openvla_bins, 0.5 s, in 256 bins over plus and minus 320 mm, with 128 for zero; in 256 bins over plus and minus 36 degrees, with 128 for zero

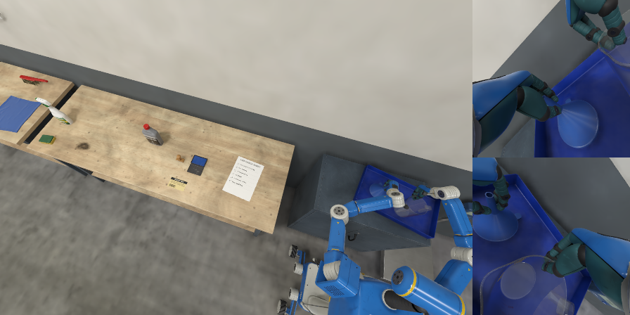R 1146 256 1376, -11 70 71, 30 -66 69, 0, tips 16 38 124, 21 52 126, 4 52 126. L 996 203 1420, 11 25 96, -46 87 -17, 9, tips 15 -35 124, 22 -60 125, 4 -59 125. Base. Camera 1477, 0 -44 -90

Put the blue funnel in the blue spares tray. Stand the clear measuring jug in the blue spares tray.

128 129 130 128 128 128 0 128 128 128 128 128 128 128 128 128 128 130 132 128 128 128 0 128 128 128 128 128 128 128 128 128 128 128 128
